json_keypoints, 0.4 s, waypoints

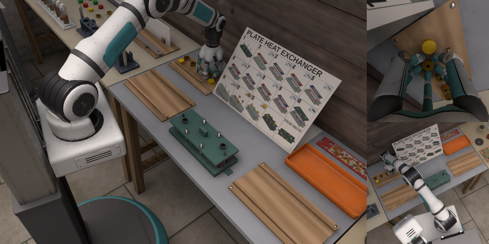R 663 288 27, 0 0 -100, -36 93 0, 31, tips 0 -24 147, 22 -7 147, 14 19 147, -13 18 147, -22 -7 147. Base. Camera 50 -701 886, 31 63 -71, 90 -43 2
{"arm": {"points": [662.8, 287.7, 146.8, 672.2, 263.7, 26.9, 654.1, 311.3, 26.8], "thumb": [0.0, -24.0, 147.0], "index": [22.3, -7.3, 147.0], "middle": [13.7, 19.1, 146.8], "ring": [-13.5, 18.3, 147.3], "little": [-22.2, -7.1, 147.0]}, "base": [0.0, 0.0, 0.000]}

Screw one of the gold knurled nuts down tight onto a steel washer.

{"arm": {"points": [662.8, 287.6, 146.9, 668.3, 274.3, 26.9, 658.2, 300.8, 26.9], "thumb": [0.0, -16.3, 146.5], "index": [14.2, -4.4, 145.4], "middle": [9.0, 12.5, 145.3], "ring": [-8.2, 11.1, 145.7], "little": [-14.5, -4.8, 145.4]}}
